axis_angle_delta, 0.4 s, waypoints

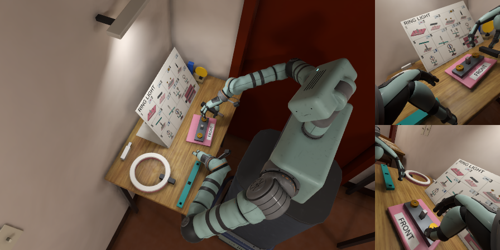R 414 -152 92, -7 34 -94, 77 61 17, 38, tips 13 14 105, 20 64 105, 5 65 105. L 327 44 73, 3 -42 -91, -100 -8 0, 76, tips 13 5 105, 20 -84 106, 6 -83 105. Base. Camera 121 570 1364, 25 -42 -87, -86 -52 1

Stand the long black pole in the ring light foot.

right position: 0.6 -2.5 -0.7; rotation: -0.45 -0.45 0.77 28.1; gripper: 3.8; thumb: 0.0 0.1 0.0; index: 0.0 0.0 0.0; middle: 0.0 0.0 0.1
left position: 0.0 0.0 0.0; rotation: 0.11 0.99 -0.02 0.1; gripper: 7.5; thumb: 0.0 0.0 0.0; index: 0.0 0.0 0.0; middle: -0.1 0.0 0.0
base: 0.0 0.0 0.0
